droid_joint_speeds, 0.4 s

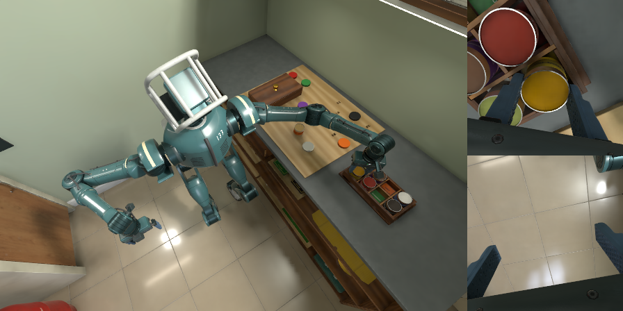R joints 95 111 -90 139 -88 95 -152, 230 -405 33, -1 -1 -100, 0 100 -1, 110. L joints 72 62 -50 65 71 -107 131, 495 530 60, 1 0 -100, -71 -70 -1, 50. Torso joints 268. Base. Camera 616 -91 947, -48 19 -86, 51 86 -10

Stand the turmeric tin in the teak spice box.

[0.00, 0.00, 0.00, 0.00, 0.00, 0.00, 0.00, 0.00, -0.03, 0.00, 0.00, 0.01, 0.00, 0.02, 0.00, 0.45, 0.000, 0.000, 0.000, 0.000]
